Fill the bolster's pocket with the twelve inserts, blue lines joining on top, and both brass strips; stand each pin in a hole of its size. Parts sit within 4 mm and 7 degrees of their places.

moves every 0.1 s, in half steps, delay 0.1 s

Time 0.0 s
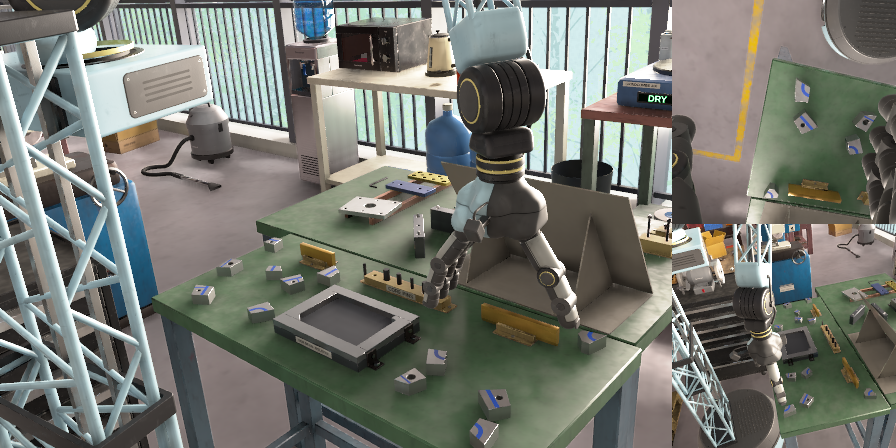C522 R547618460500600500418500557152t500408676i530590678m500590678r470590678e522446506

hold
Ri500503499r500503499
Ri500513494r500513494
Ri500521490r500521490
Ri500528482r500528482
Ri500521485r500521485
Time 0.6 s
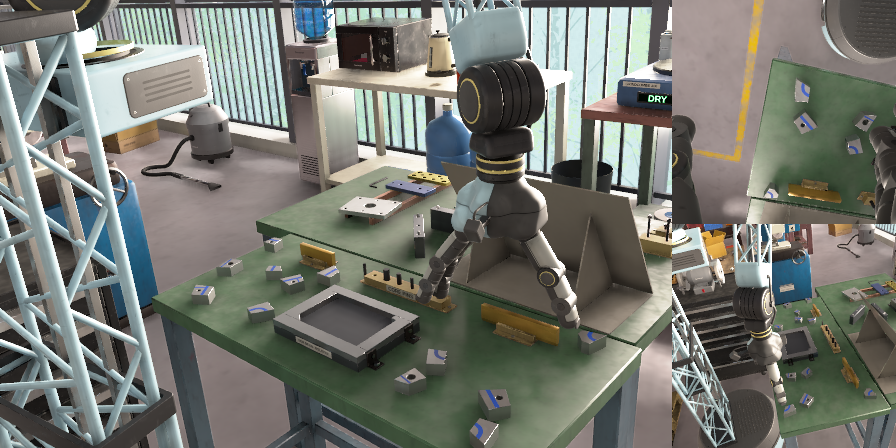C522 R547618460500600500418500557152t500408676i530611668m500590678r470611668e522446506

Ri500512490r500512490
hold
Ri500508494r500508494
Ri500507494r500507494
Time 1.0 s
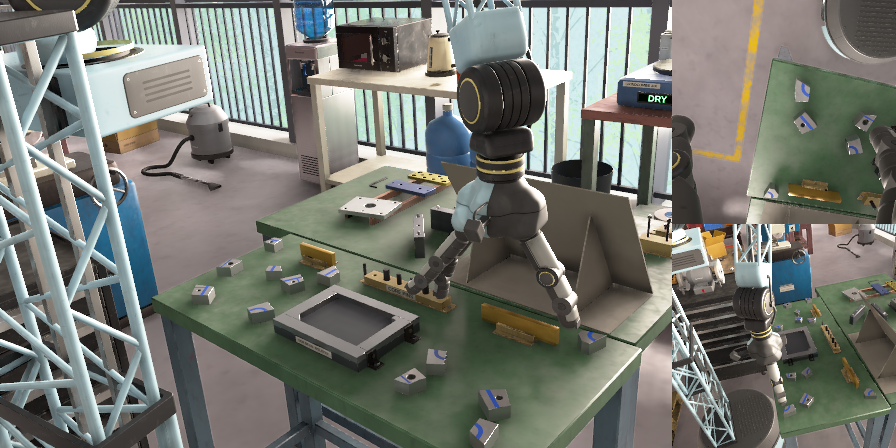C522 R547618460500600500418500557152t500407676i530618663m500590678r470618663e522446506

Ri500505496r500505496
R503500501i500503497r500503497
R507500501499500498500
R512502502500500496500
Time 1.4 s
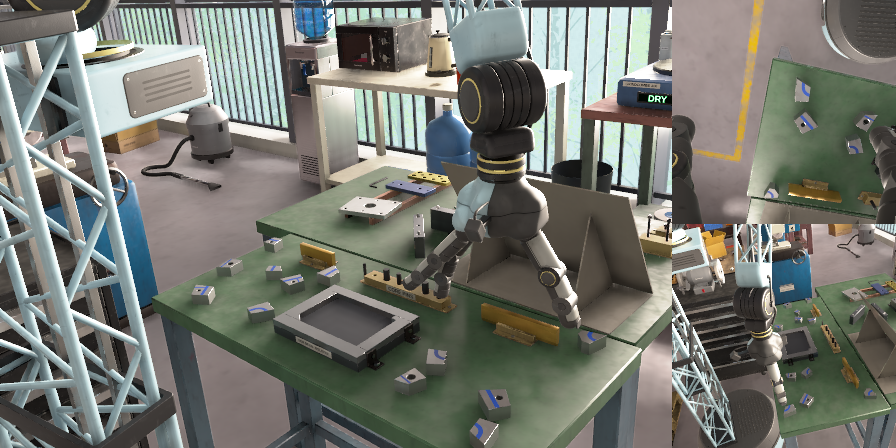C522 R548618460501600500418501557152t500407676i530622659m500590678r470622659e522446506

R514502503500500494500i500504496r500504496e500500494
R519502503499498492500e500500500
R524504505499498492500e502500495
R526504504499500492500e502500488
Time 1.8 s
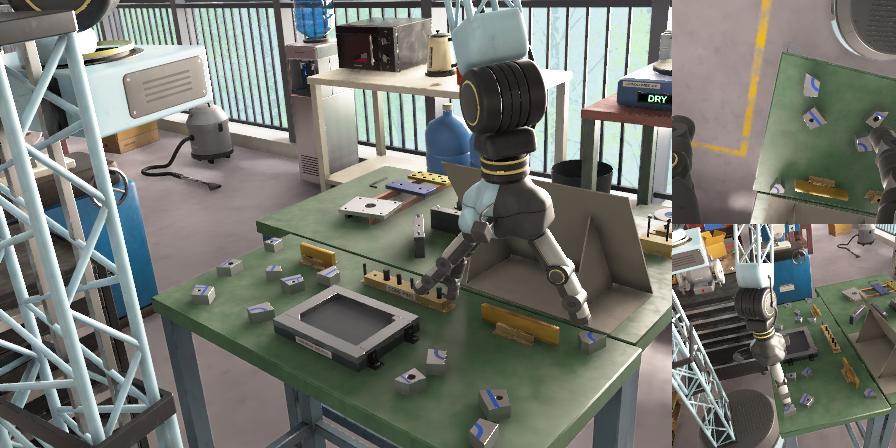C522 R552619461506600500417505556152t500407676i530622660m500590678r470622660e523446505

R529504503498500490500e500498489
R531502502497500488500e499498487
R532502504495502489500
R532502504495502489500
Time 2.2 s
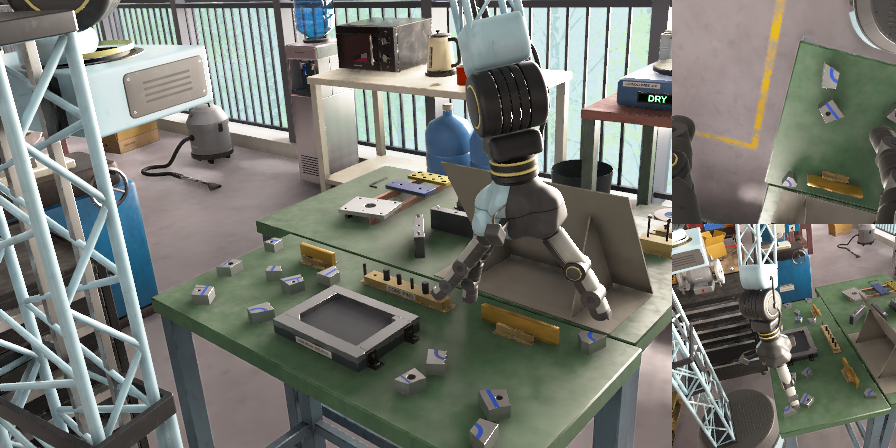C522 R559620462514599497418513556152t500407676i530622659m500590678r470622659e523446503

R533502501495500489500
R532500500495502489500e500498485
R530500498494502492500e501498482
R529500501492502492500e500498485
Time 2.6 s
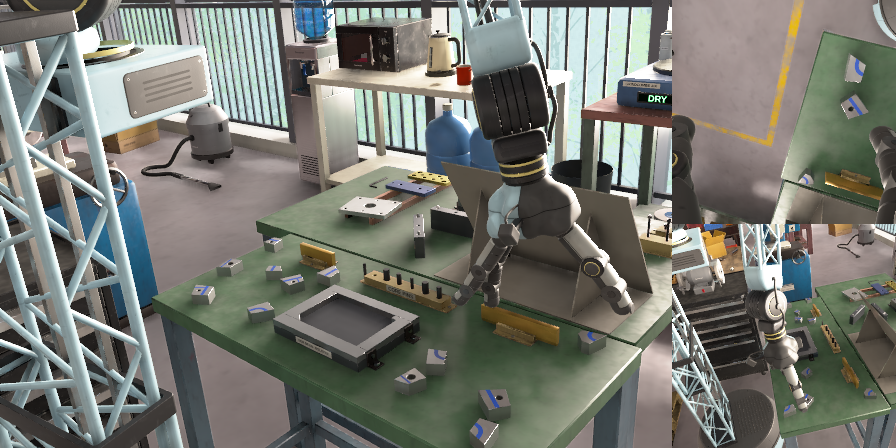C522 R566620462521598494420521557152t500407676i530622659m500590678r470622659e523446499

R526500500493504494500e501500487
R522500500494506496500e500500489
R519500503494504496500e500500489
R513502505495504498500e500500489
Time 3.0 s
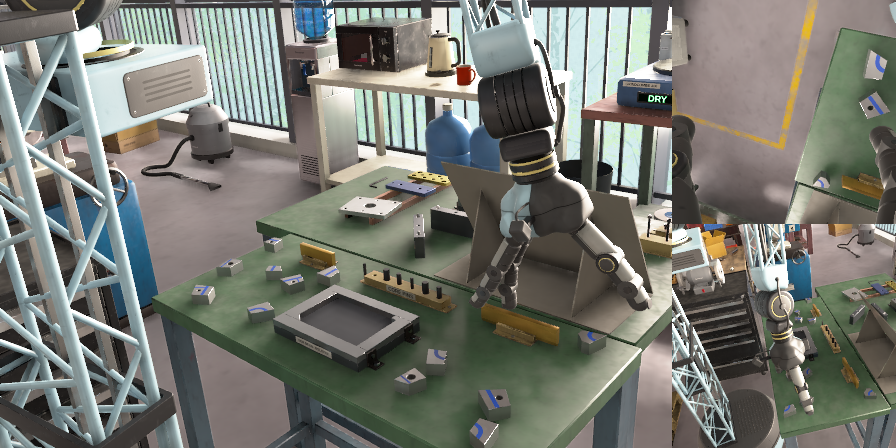C522 R571620462524596488423526558152t500407676i530622659m500590678r470622659e523446496

R509502505496506502500e500500489
R505502507497506503500e501500487
R504502509497506503500e500498485
R499502513498506505500e499498487
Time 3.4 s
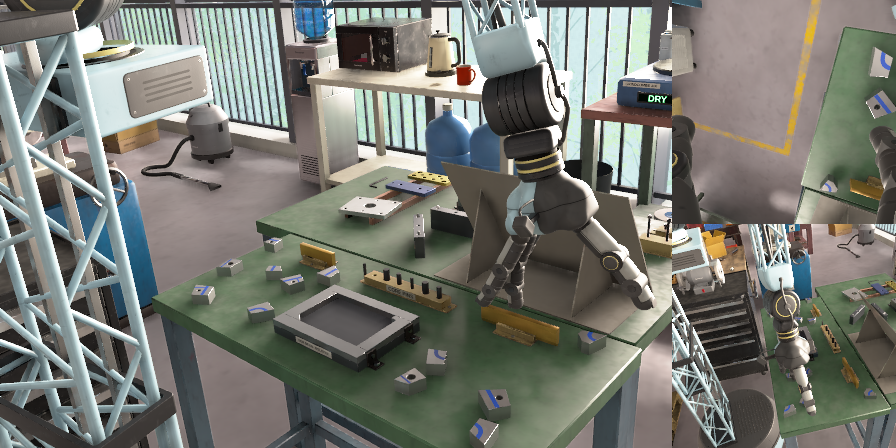C522 R573621464521596484425526561152t500407676i530622659m500590678r470622659e523446493

R495502515500504506500e498498486
R493502520503504507500e499498483
R490504524504506509500e499498481
R489502526504504509500e498496484
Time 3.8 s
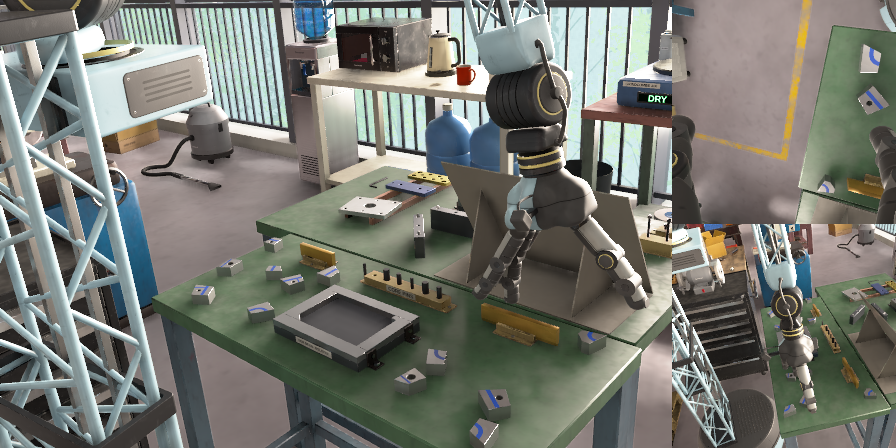C522 R571621468516598485426522564152t500407676i530622659m500590678r470622659e523445490

R490502528506502510500e498498484
R490500528508504510500e499498483
R491500530508504510500e500500485
R491500530508502508500e498500486
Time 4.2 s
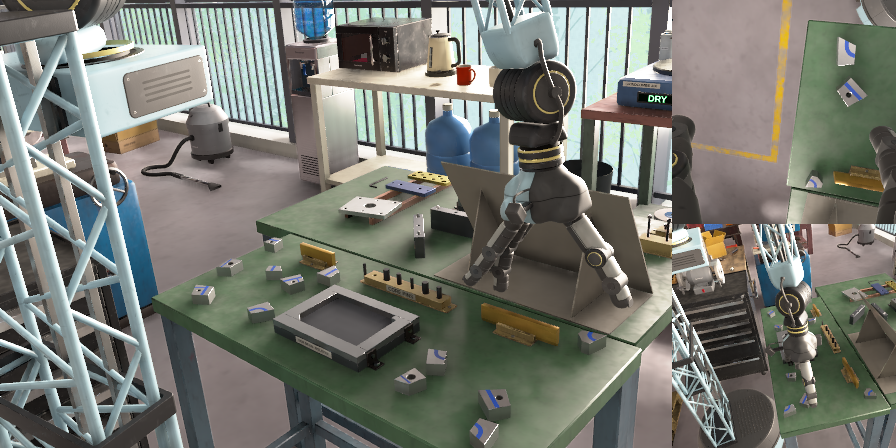C522 R569621474508599489426513566152t500407676i530622659m500590678r470622659e523445488

R492500532509500507500e498500486
R493498529509500507500e499500487
R494498526509502505500e499500487
R495498524509502505500e500500489
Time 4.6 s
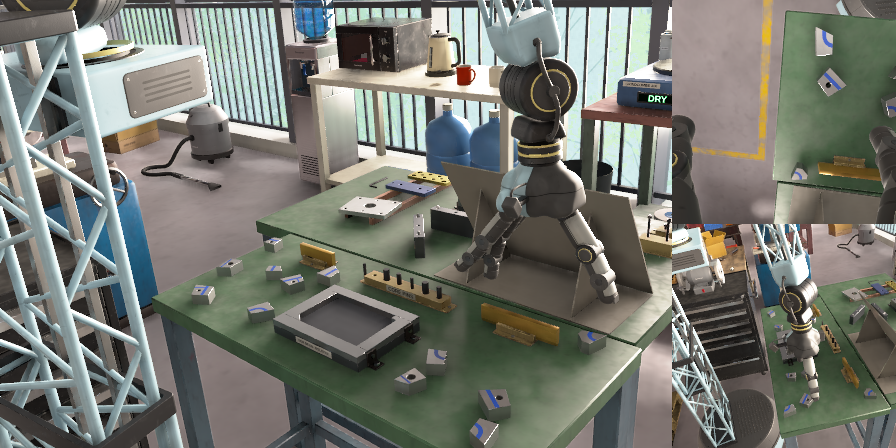C522 R567621481503600495427506568152t500407676i530622659m500590678r470622659e523445486

R496498521507500506500
R498498516506500504500
R496498512
R499498507503500501500
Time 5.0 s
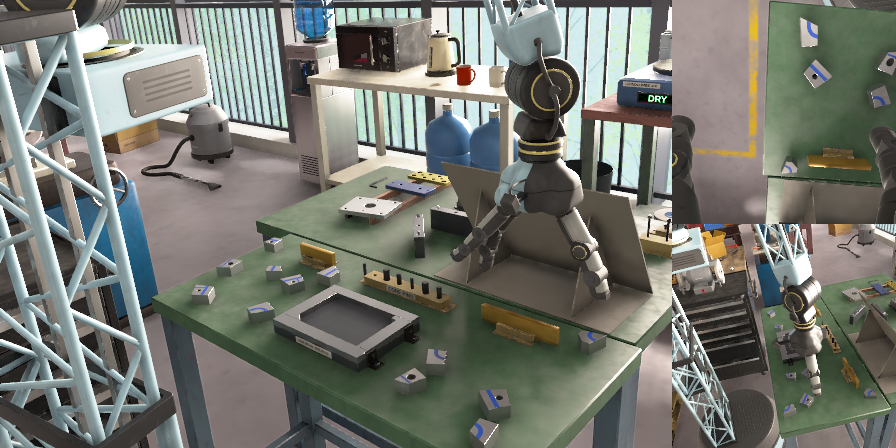C522 R566621484500600499427501568152t500407676i530622659m500590678r470622659e522445484

hold
R499500503
hold
hold
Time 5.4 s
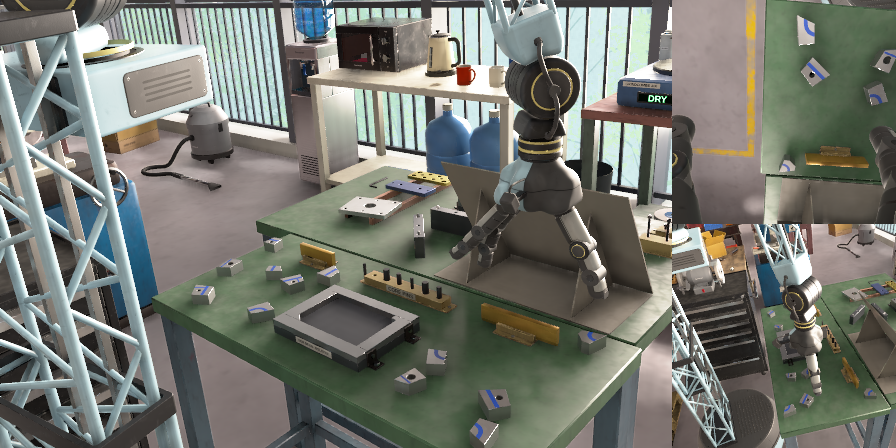C522 R566621485500600500426500568152t500407676i530622659m500590678r470622659e522445484

hold
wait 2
R500498500e497500503
Re495500504
Re494502502
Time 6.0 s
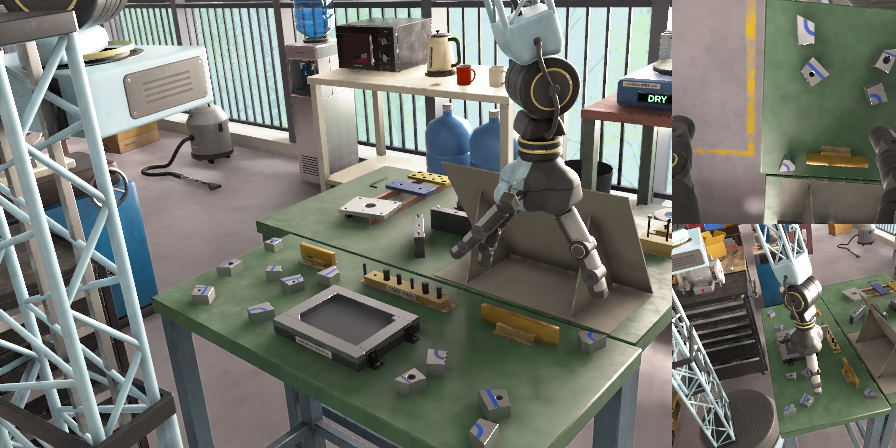C522 R566621485500600500426500568152t500407676i530622659m500590678r470622659e522445484

Re494502500
Re492502501
Re491502499
Re491504499
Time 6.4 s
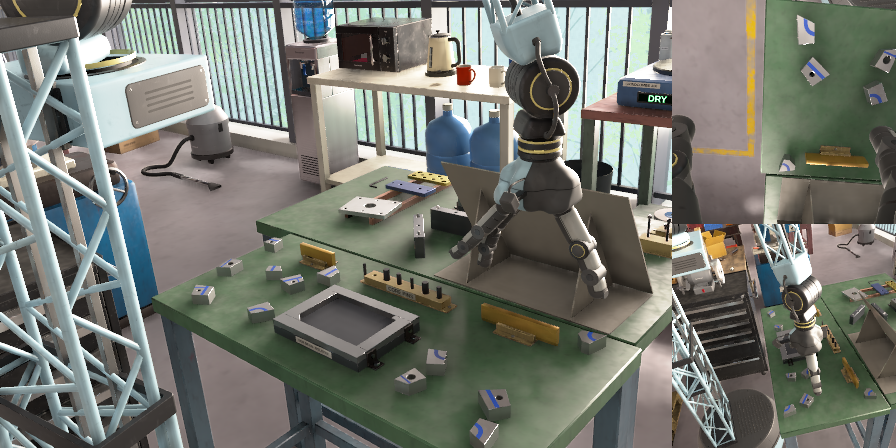C522 R566621485500600500426500568152t500407676i530622659m500590678r470622659e520445484

Re489504500
Re487504501
R500498500e487504499
Re487506499
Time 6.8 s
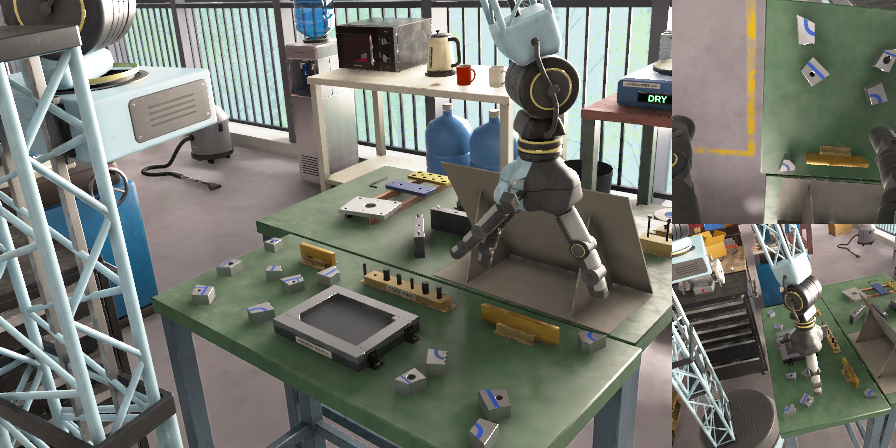C522 R566621485500600500426500568152t500407676i530622659m500590678r470622659e518447484

Re485508500
Re483508501
Re483508501
Re481508501
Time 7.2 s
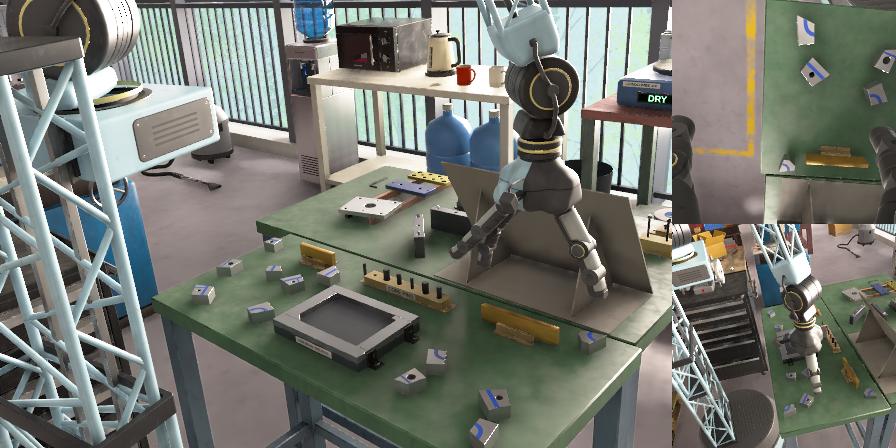C522 R566621485500600500426500568152t500407676i530622659m500590678r470622659e514448484

Re480510500
Re478512500
Re477512501
R500498500e477514501
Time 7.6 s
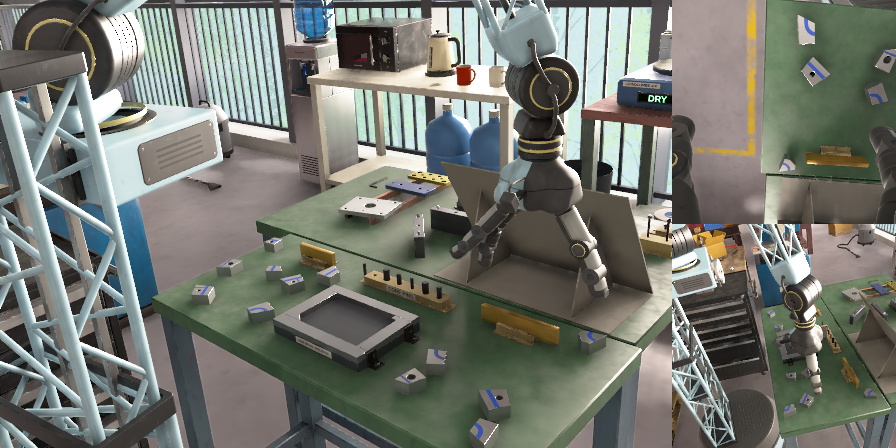C522 R566621485500600500426500568152t500407676i530622659m500590678r470622659e511450484

Re476514499
Re476514499
Re477516501
R500500500e477516501
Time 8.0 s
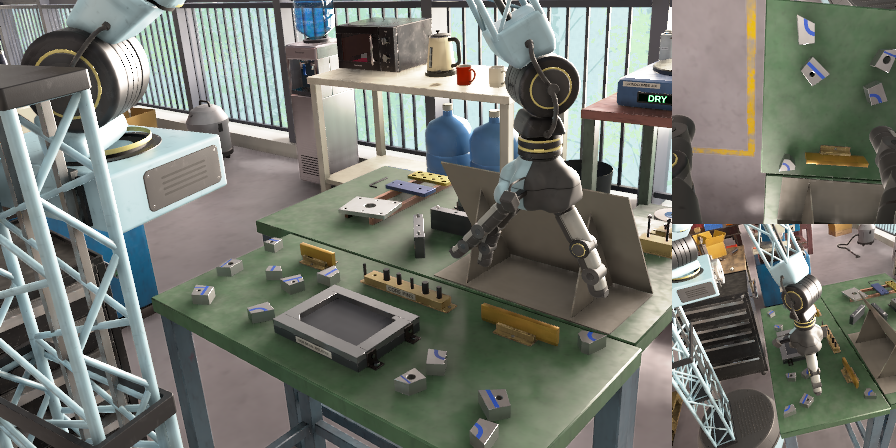C522 R566620485500600500426500568152t500407676i530622659m500590678r470622659e504454484

Re477516501
Re477516501
Re477518501
Re477518501
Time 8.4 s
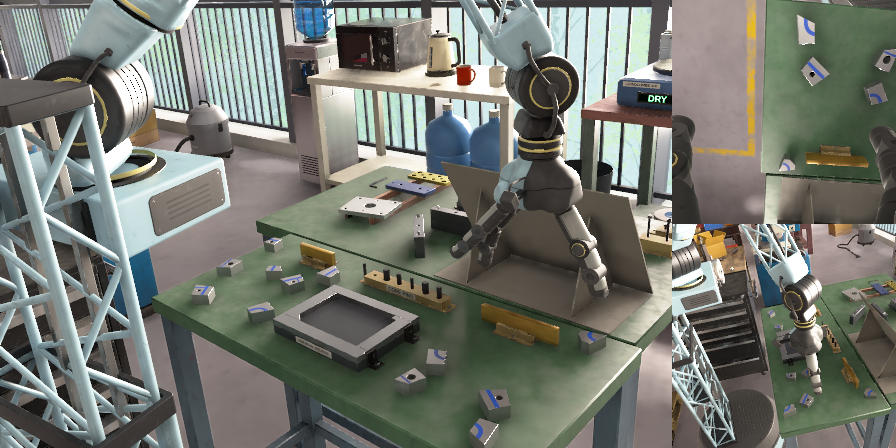C522 R566620485500600500426500568152t500407676i530622659m500590678r470622659e499457484

Re477518501
Re477518501
Re477520501
Re477520501
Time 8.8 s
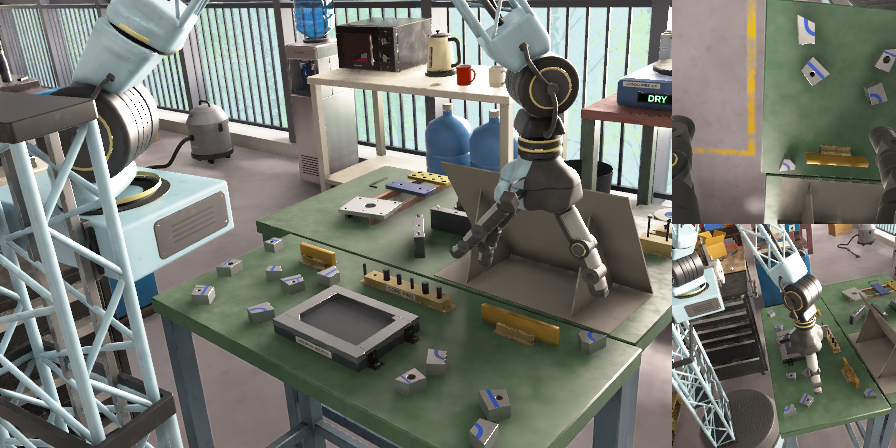C522 R566620485500600500426500568152t500407676i530622659m500590678r470622659e494461484

Re477520501
R500500500e477522501
Re477522501
Re477522501
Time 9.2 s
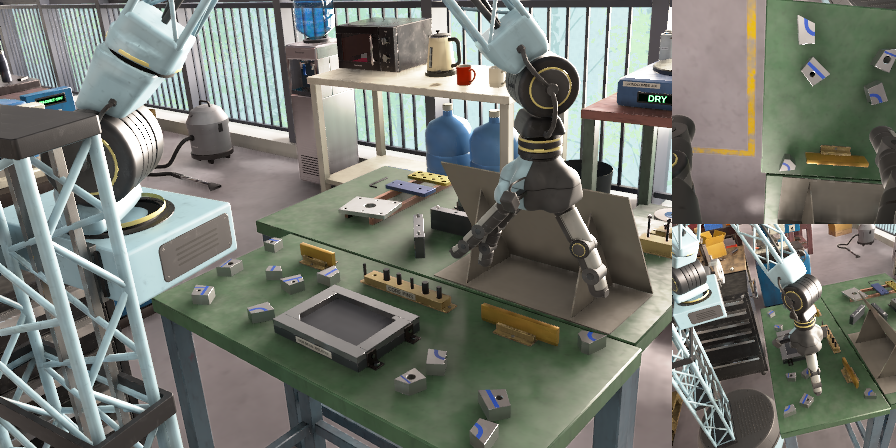C522 R566620485500600500426500568152t500407676i530622659m500590678r470622659e488466485

Re477524501
Re477524501
Re477524503
Re477524503
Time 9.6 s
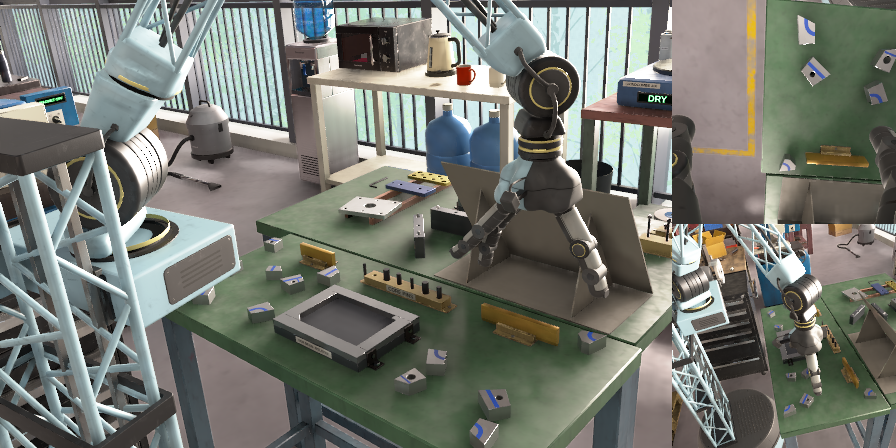C522 R566620485500600500426500568152t500407676i530622659m500590678r470622659e483471485

Re479526502
Re478526500
Re478526500
Re479528502
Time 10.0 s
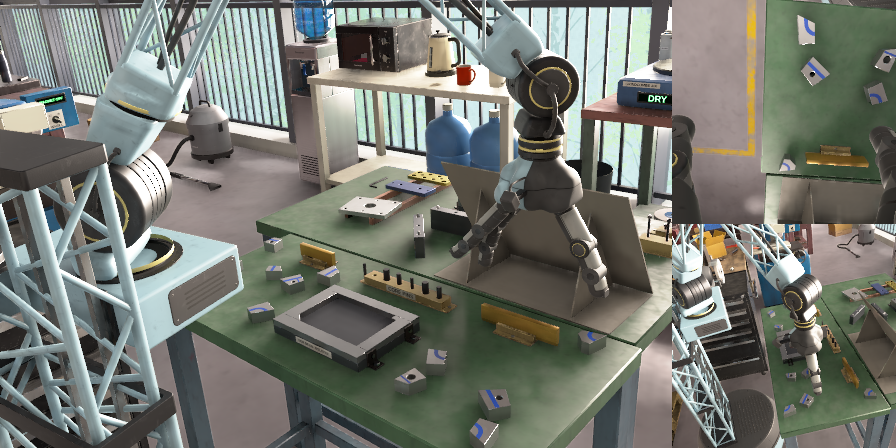C522 R566621485500600500426500568152t500407676i530622659m500590678r470622659e478476485

Re479528502
Re479528502
Re479528502
Re482526503
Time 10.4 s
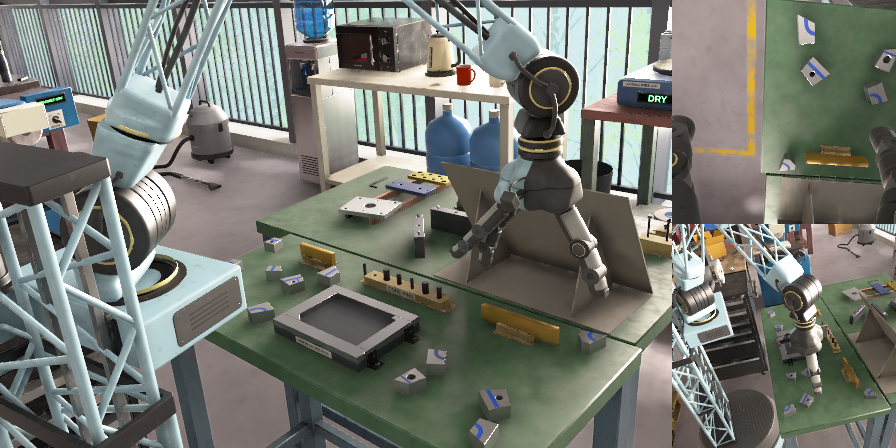C522 R566620485500600500426500568152t500407676i530622659m500590678r470622659e473482485

R500502500e486524502
Re489520500
Re490518502
Re490516502
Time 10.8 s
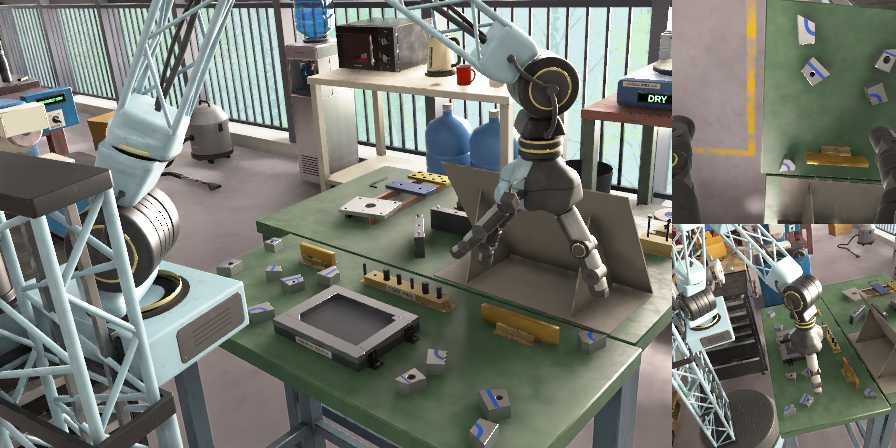C522 R566621485500600500426500568152t500407676i530622659m500590678r470622659e470487486

Re492516501
Re492514501
Re494514500
hold
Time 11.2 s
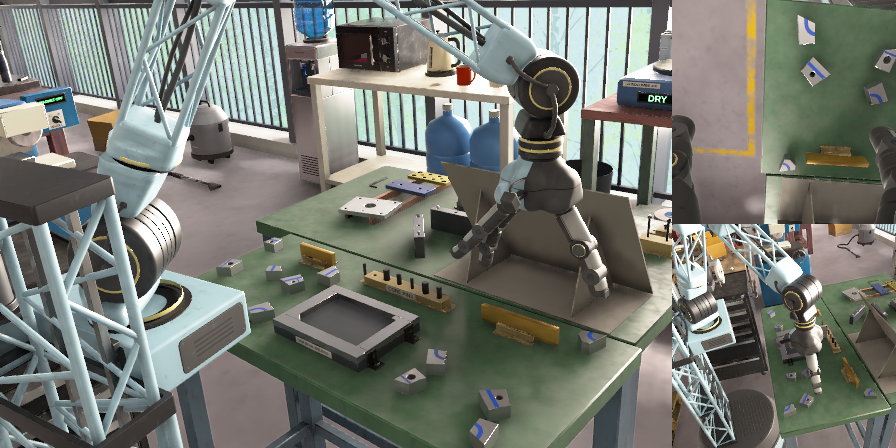C522 R566621485500600500426500568152t500407676i530622659m500590678r470622659e468490486

Re496508500
hold
Re498508501
hold
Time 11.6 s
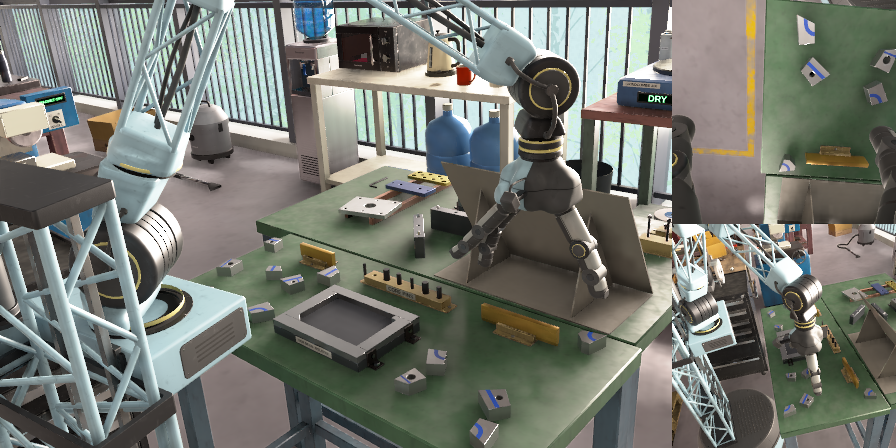C522 R566621485500600500426500568152t500407676i530622659m500590678r470622659e467491486

hold
hold
hold
R500506500e500506500
R500520500e500520500
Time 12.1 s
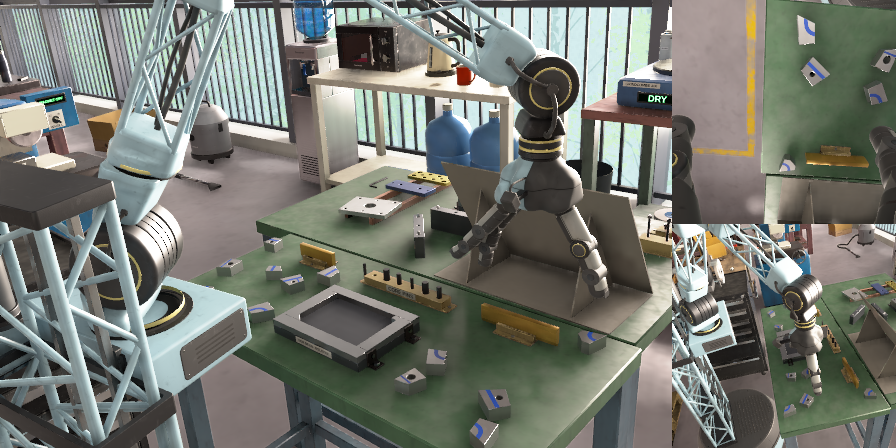C522 R566621485500600500426500568152t500407676i530622659m500590678r470622659e467492486

R500536500e500536500
R500548500e502544499
R500552500e504546500
R500548500e502544499
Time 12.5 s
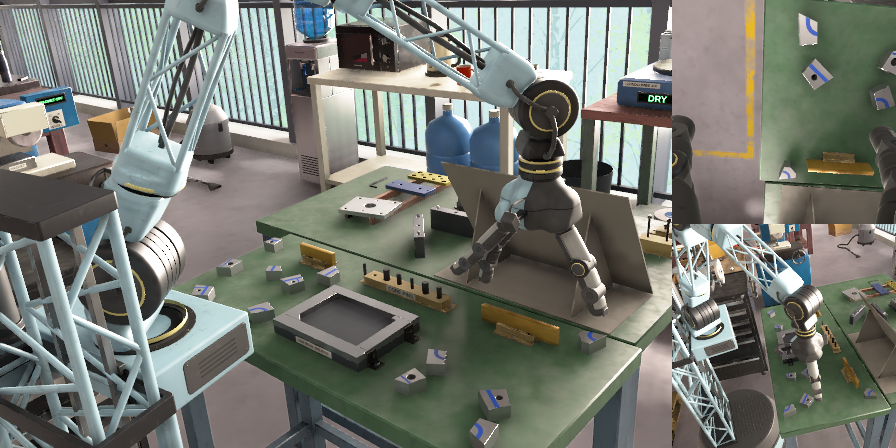C522 R566631485500600500426500568152t500407676i530622659m500590678r470622659e468501486

R500542500e500542500
R500534500e496538500
R500520500e494530500
hold
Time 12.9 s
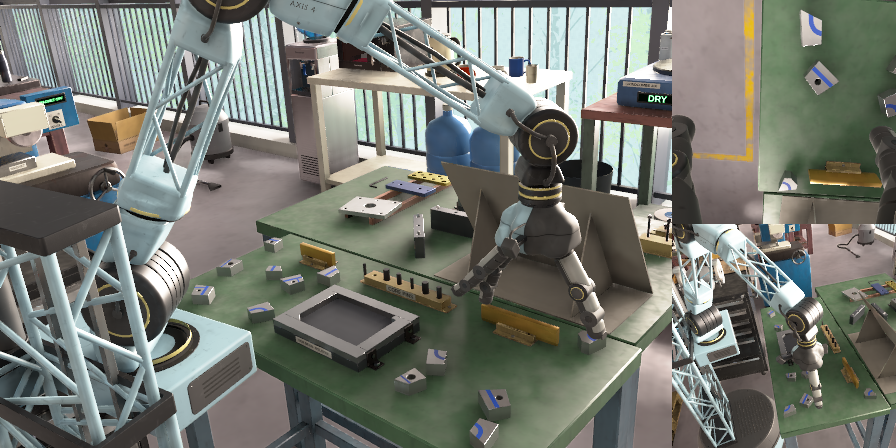C522 R566638485500600500426500568152t500407676i530622659m500590678r470622659e467509486

hold
hold
hold
Ri500503497r500503497
